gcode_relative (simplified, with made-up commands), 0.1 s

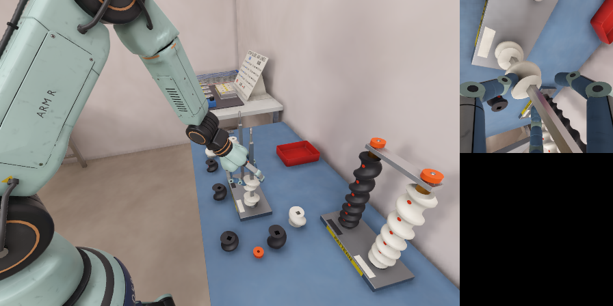R 502 85 154, 52 -19 -83, 78 -28 56, 60, tips 0 -38 146, 33 19 146, -33 19 147. Base. Camera 174 -351 619, 41 72 -56, 84 -53 -7

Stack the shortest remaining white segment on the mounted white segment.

G91 G1 X0.0 Y0.0 Z-11.3 A0.0 B0.0 C0.0 S60.0
